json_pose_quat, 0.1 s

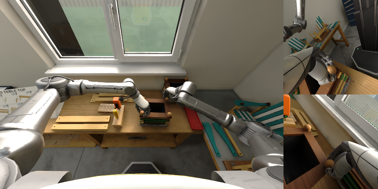R 606 -208 188, -1 0 -100, 89 45 0, 24, tips 15 31 134, 25 72 135, 6 71 135, -11 68 132. L 481 -3 188, 1 1 -100, 55 84 1, 24, tips 15 -31 134, 25 -71 135, 6 -72 135, -11 -67 131. Base. Head 0 49. Camera 134 -2 787, 66 0 -75, 0 -100 0
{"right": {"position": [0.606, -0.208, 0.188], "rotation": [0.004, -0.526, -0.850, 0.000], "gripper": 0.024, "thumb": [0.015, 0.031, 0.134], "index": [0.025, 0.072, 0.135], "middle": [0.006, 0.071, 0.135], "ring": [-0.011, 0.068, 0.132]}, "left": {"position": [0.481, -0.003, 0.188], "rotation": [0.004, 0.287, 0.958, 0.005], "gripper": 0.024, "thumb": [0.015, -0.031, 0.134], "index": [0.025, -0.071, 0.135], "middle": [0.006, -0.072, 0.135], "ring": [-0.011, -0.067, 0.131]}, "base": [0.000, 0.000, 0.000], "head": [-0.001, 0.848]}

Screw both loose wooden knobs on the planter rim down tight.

{"right": {"position": [0.606, -0.207, 0.189], "rotation": [-0.002, -0.566, -0.824, 0.001], "gripper": 0.025, "thumb": [0.016, 0.031, 0.134], "index": [0.025, 0.073, 0.135], "middle": [0.006, 0.072, 0.135], "ring": [-0.011, 0.069, 0.132]}, "left": {"position": [0.481, -0.005, 0.188], "rotation": [0.001, 0.332, 0.943, -0.001], "gripper": 0.025, "index": [0.025, -0.071, 0.134], "middle": [0.006, -0.073, 0.135], "ring": [-0.011, -0.068, 0.131]}, "head": [-0.004, 0.848]}
